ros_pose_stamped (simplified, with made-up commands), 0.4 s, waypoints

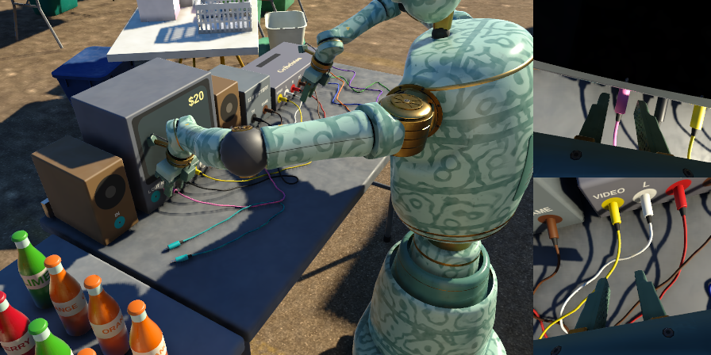R 567 -223 79, 38 0 -93, 1 -100 0, 32. L 644 362 48, 38 -4 -93, -5 -100 2, 32. Base. Camera -137 1057 804, 46 -67 -59, -84 -54 -4
right_pose: {position: {x: 0.5671, y: -0.2235, z: 0.0788}, orientation: {x: -0.981, y: -0.004, z: -0.193, w: 0.001}}
right_gripper: {position: 0.0316}
left_pose: {position: {x: 0.6444, y: 0.3624, z: 0.0484}, orientation: {x: 0.981, y: -0.020, z: 0.193, w: 0.015}}
left_gripper: {position: 0.0316}
base: {forward: 0.0000, left: 0.0000, turn_left: 0.000}

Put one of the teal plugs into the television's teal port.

right_pose: {position: {x: 0.5671, y: -0.2234, z: 0.0786}, orientation: {x: -0.981, y: -0.004, z: -0.193, w: 0.001}}
left_pose: {position: {x: 0.6242, y: 0.3690, z: 0.0723}, orientation: {x: 0.981, y: 0.001, z: 0.192, w: 0.012}}
base: {forward: 0.0002, left: 0.0000, turn_left: 0.000}
